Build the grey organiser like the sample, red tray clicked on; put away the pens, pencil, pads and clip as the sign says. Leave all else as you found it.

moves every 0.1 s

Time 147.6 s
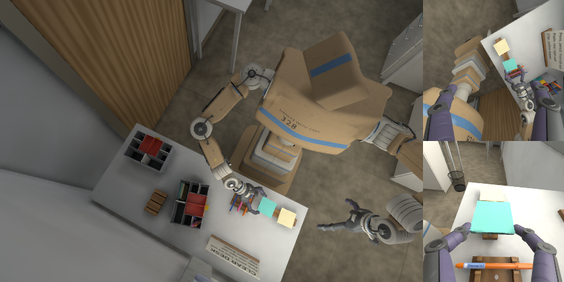C572 R558809272567561458455489411070t500455646i500541646e487741347 L611732258480596521421497439126t500575646i500426647e673671271

R452469522487493518500
R449472523488492518500
R448475523489492517500e476467532
R446476523490491518500
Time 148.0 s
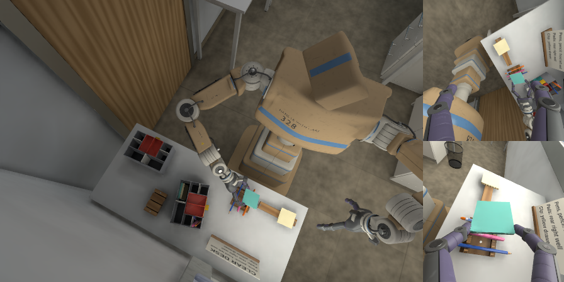C572 R539799279557568453468466412070t500455646i500541646e474728361 L611732258480596521421497439126t500575646i500426647e673671271

R446478524491491518500
R446479524492491518500
R447481523492492517500
R447482523493491517500
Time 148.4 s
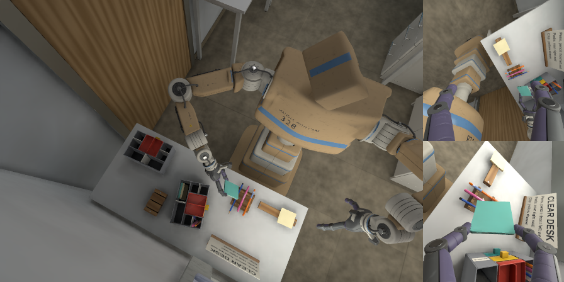C572 R513789290543575449492447416069t500455646i500541646e468718377 L611732258480596520421497439126t500575646i500426647e673671271

R445482524494491517500e495485533
R447483523495491517500e497486529
R446484524495491517500e499489529
R445485524495491518500
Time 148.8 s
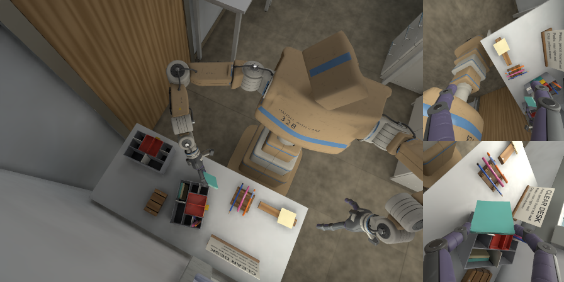C572 R489782300530579447518440422069t500455646i500541646e467713392 L611732258480596520421497439126t500575646i500426647e672671271

R446486523496491518500
R444486523497491518500
R445487523497491518500
R445487524498491518500
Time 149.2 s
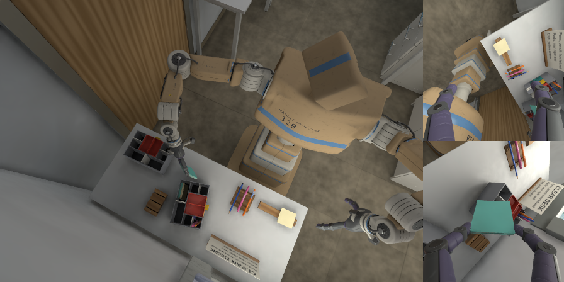C572 R468778308519581445540443428069t500455646i500541646e468712401 L611732258480596520421497439126t500575646i500426647e672671271

R445488524499491519500
R446490523499490519500
R445491523499490519500e501495501
R445493524501490520500e500493498
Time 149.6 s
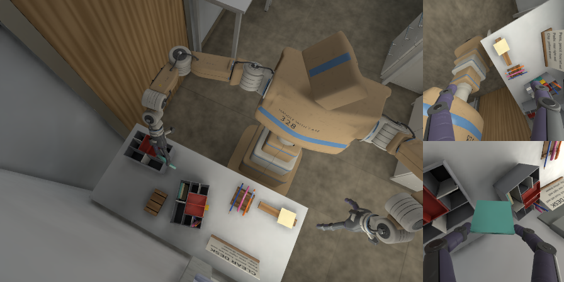C572 R441774319503583444566456439069t500455646i500541646e469711405 L611732258480596520421497439126t500575646i500426647e672671271

R443493524501490521500
R444496523502489521500
R444499523503489522500
R448503522504490522500
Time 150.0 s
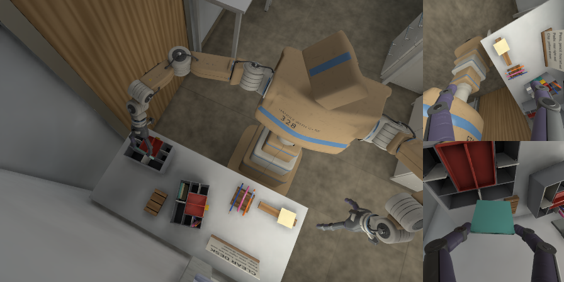C572 R416773329488583445585480451069t500455646i500541646e468710403 L611732258480596520421497439126t500575646i500426647e673671270

R457507519504491520500
R473512512502494514500
R487515506501497508500
R497510502
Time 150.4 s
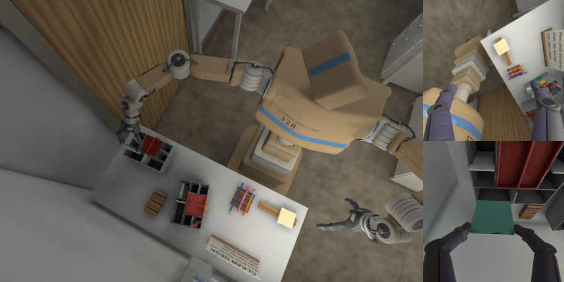C572 R403778335477581446591499459069t500455646i500541646e468712400 L611732258480596520421497439126t500575646i500426647e673671270

hold
hold
hold
hold
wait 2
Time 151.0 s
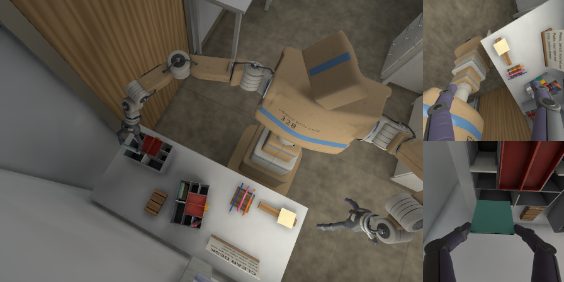C572 R403779335476581446591500459069t500455646i500541646e468712401 L611732258480596520421497439126t500575646i500426647e673671270

R503497500
hold
hold
hold
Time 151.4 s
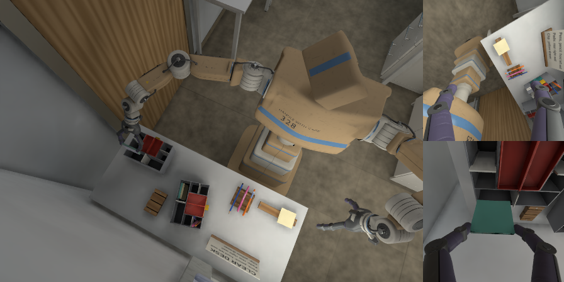C572 R403779335476581446591500459069t500455646i500541646e468712401 L611732258480596520421497439126t500575646i500426647e673671270

R502508501
R503519502
R503528503498500501500
R502531504497500501500
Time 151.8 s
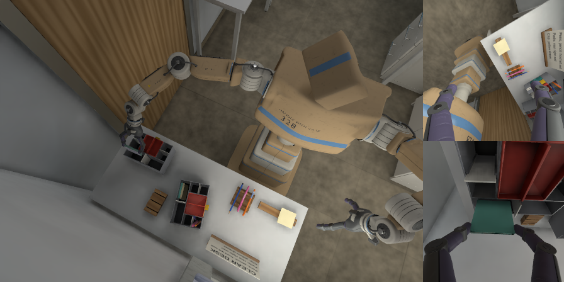C572 R403787335476580445591500459069t500455646i500541646e468715401 L611732258480596520421497439126t500575646i500426647e673671271

R502527505498500501500
R502520505
R501514504
R501511504
